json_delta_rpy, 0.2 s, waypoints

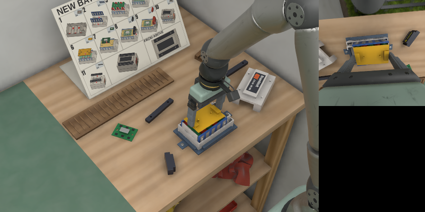R 461 -43 81, -1 7 -100, -1 100 7, 99. Base. Camera -104 582 1065, 51 -41 -75, -63 -78 0

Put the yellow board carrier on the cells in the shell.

{"arm": {"position": {"x": -0.1, "y": 0.2, "z": -4.1}, "grip": 0.86}}
